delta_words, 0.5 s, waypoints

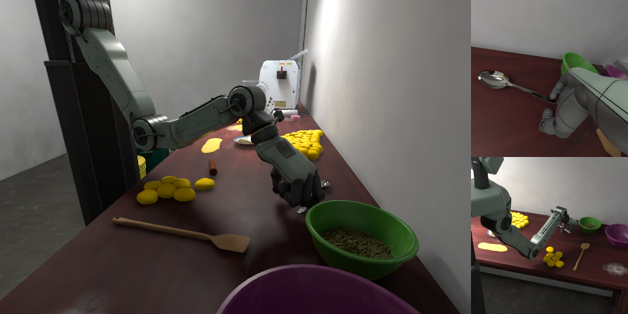R 138 305 516, 8 99 10, 65 3 -76, 15, tips 22 32 129, 23 80 131, 8 52 89, -13 48 80. Camera 316, 0 34 94, 100 1 0

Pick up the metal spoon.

R left 1 down 18 close 1t500500500i500500500m500500500r500500500
